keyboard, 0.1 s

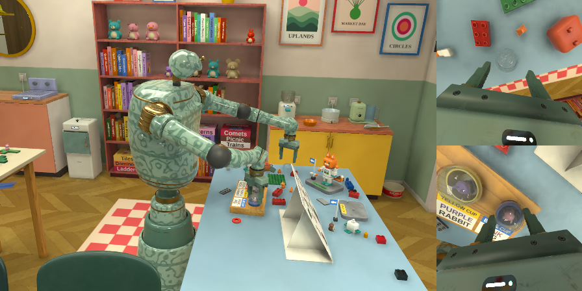R 185 751 1436, -1 100 0, 61 0 -79, 59. L 428 741 1926, 0 100 1, -80 -1 61, 76. Base. Camera 1590, 1 33 95, 100 -2 0

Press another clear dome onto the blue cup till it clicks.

R> f2 w1 x10
